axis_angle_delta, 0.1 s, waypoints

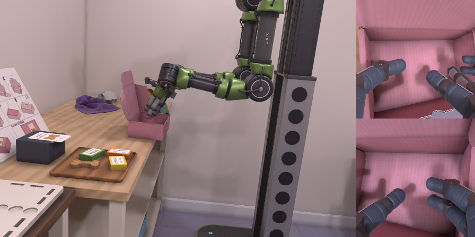R 490 -22 87, 44 29 -85, 16 -96 -24, 25, tips 0 -21 146, 12 21 147, -12 21 147. L 494 81 123, 42 -35 -83, -22 -93 28, 41, tips 0 21 145, 12 -20 147, -12 -54 147. Base. Camera 310 1495 414, 4 -97 -22, -99 -6 8

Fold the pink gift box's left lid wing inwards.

right position: 2.6 0.0 -5.9; rotation: -0.31 0.77 -0.56 8.1; gripper: 1.2; thumb: 0.0 0.6 -0.1; index: 0.0 -0.6 -0.1; middle: 0.0 -0.6 -0.1
left position: 2.0 4.3 1.2; rotation: -0.43 -0.57 -0.70 7.0; gripper: 4.5; thumb: 0.0 0.8 0.0; index: 0.0 -1.0 0.0; middle: 0.0 1.7 0.0
base: 0.0 -0.1 0.0
